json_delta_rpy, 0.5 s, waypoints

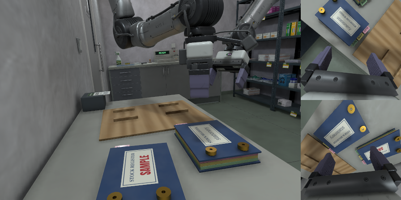R 434 -186 1029, 0 0 -100, 59 -81 0, 94. L 366 14 1008, 6 -58 -81, -100 -9 0, 94. Base. Camera 725 -538 1119, -80 55 -25, 58 81 -7

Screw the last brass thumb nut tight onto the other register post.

{"done": true}
